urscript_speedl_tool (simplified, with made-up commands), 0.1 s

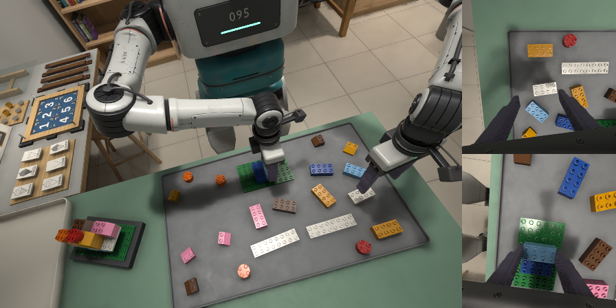R 18 655 350, 1 100 0, 22 0 -98, 62. L 279 589 257, 0 100 0, -93 0 -37, 79. Base. Camera 1470, -13 84 52, 99 15 0

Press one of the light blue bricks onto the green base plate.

right: speedl(in_tool([-0.004, 0.007, 0.022, 0.00, 0.00, 0.00]), a=5)
right: rq_move(150)
left: speedl(in_tool([0.000, 0.000, 0.000, 0.00, 0.00, 0.00]), a=5)
left: rq_move(97)
set_base([0.000, 0.000, 0.00])
